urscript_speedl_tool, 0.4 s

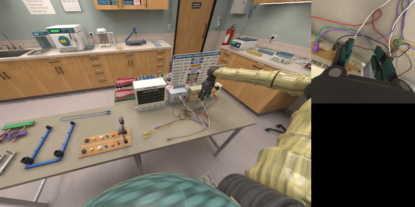R 422 570 724, -1 100 3, -88 1 -48, 58. Base. Head -16 42. Camera 1516, 0 67 74, 100 0 0

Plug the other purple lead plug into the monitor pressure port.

speedl(in_tool([-0.002, 0.268, 0.023, -0.02, -0.02, -0.91]), a=5)
rq_move(122)
set_base([0.000, 0.000, 0.000])
set_head([0.00, 0.00])
